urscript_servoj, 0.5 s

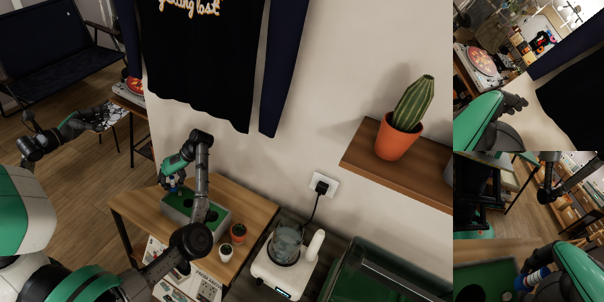R joints 85 19 -51 58 97 -111 -87, 555 -92 113, 0 1 -100, -63 77 1, 21, tips 14 30 124, 24 66 125, 5 66 125, -10 43 56, -22 42 51. L joints 36 20 -2 140 24 -71 106, 533 142 341, 60 -80 1, -79 -60 9, 96, tips 15 12 123, 21 -106 124, 4 -106 125, -13 -107 122, -28 -104 102. Torso joints 187. Base. Camera -16 -542 989, 65 29 -70, 44 -90 4
servoj([1.4831, 0.3287, -0.8847, 1.0194, 1.6971, -1.9354, -1.5169]) # right
rq_move(199) # right
set_thumb([0.014, 0.030, 0.124]) # right
set_index([0.024, 0.066, 0.125]) # right
set_middle([0.005, 0.066, 0.125]) # right
set_ring([-0.010, 0.043, 0.056]) # right
set_little([-0.022, 0.042, 0.051]) # right
servoj([0.6235, 0.3504, -0.0327, 2.4388, 0.4131, -1.2468, 1.8450]) # left
rq_move(0) # left
set_thumb([0.015, 0.012, 0.123]) # left
set_index([0.021, -0.106, 0.124]) # left
set_middle([0.004, -0.106, 0.125]) # left
set_ring([-0.013, -0.107, 0.122]) # left
set_little([-0.028, -0.104, 0.102]) # left
set_torso([0.187])
set_base([0.000, 0.000, 0.0000])

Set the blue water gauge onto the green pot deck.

servoj([1.5421, 0.3287, -0.9585, 0.9156, 1.7347, -1.9880, -1.6747]) # right
rq_move(241) # right
set_thumb([0.016, 0.058, 0.113]) # right
set_index([0.021, 0.051, 0.120]) # right
set_middle([0.005, 0.052, 0.119]) # right
set_little([-0.021, 0.041, 0.051]) # right
set_base([0.000, 0.000, -0.0001])
